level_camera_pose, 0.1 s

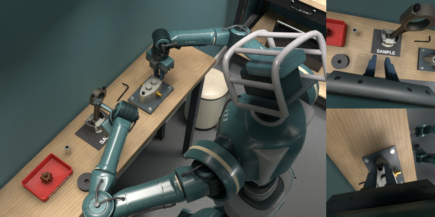R 33 1242 1065, 0 100 0, 73 1 -68, 21. L -148 1174 760, -36 88 31, 65 0 76, 22. Base. Camera 1320, 3 81 58, 100 -4 0
R508810516500600500573501432021 L463794440464588531565500576022 B500500500

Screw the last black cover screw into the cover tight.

R508810516499600500598501479027
